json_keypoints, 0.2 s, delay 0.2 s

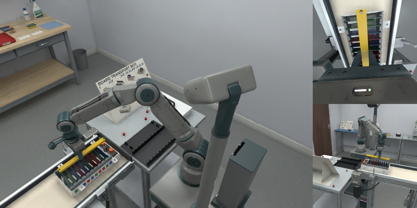R 478 366 199, -1 -1 -100, 100 0 -1, 21. Base. Camera -246 622 1090, 51 -57 -65, -75 -67 -1
{"arm": {"points": [479.2, 366.4, 319.4, 457.8, 365.8, 199.6, 499.1, 365.6, 199.3]}, "base": [0.0, 0.0, 0.000]}

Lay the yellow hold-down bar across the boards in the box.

{"arm": {"points": [478.7, 371.0, 301.4, 468.5, 371.0, 181.4, 488.5, 371.1, 181.4]}, "base": [0.2, 0.0, 0.000]}
